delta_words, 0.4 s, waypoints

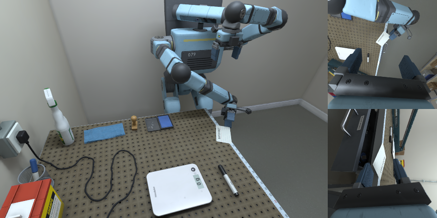R 377 627 734, -29 21 -93, -7 -98 -20, 51. L 278 264 766, 0 100 0, 97 0 25, 94. Camera 651, 1 59 81, 100 -2 0

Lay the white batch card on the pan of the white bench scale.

R left 8 down 10 near 25 tipnear 2 tipleft 1 L right 0
